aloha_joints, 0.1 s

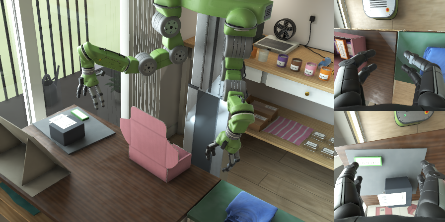R joints 26 -21 85 52 70 -158 -40, 438 -367 1017, 0 1 -100, 12 99 1, 126, tips 18 -75 146, 18 75 146, -18 75 146, -18 -75 146. L joints 34 -23 96 35 82 -157 -51, 419 361 1013, 0 -26 -97, 0 97 -26, 60, tips 18 38 146, 18 -38 147, -18 -37 147, -18 37 146. Torso joints 778. Base. Camera 1545 926 1968, -69 -51 -51, -62 78 5
[0.594, -0.397, 1.673, 0.617, 1.427, -2.743, -0.881, 0.47, 0.018, 0.038, 0.146, 0.018, -0.038, 0.147, -0.018, -0.037, 0.147, -0.018, 0.037, 0.146, 0.453, -0.369, 1.487, 0.910, 1.223, -2.766, -0.690, 1.00, 0.018, -0.075, 0.146, 0.018, 0.075, 0.146, -0.018, 0.075, 0.146, -0.018, -0.075, 0.146, 0.778, 0.000, 0.000, 0.000]

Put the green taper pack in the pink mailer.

[0.594, -0.397, 1.667, 0.622, 1.423, -2.740, -0.884, 0.48, 0.018, 0.038, 0.146, 0.018, -0.038, 0.147, -0.018, -0.038, 0.147, -0.018, 0.038, 0.146, 0.569, -0.224, 1.409, 0.818, 1.125, -2.666, -0.896, 1.00, 0.018, -0.075, 0.146, 0.018, 0.075, 0.146, -0.018, 0.075, 0.146, -0.018, -0.075, 0.146, 0.779, 0.000, 0.000, 0.000]
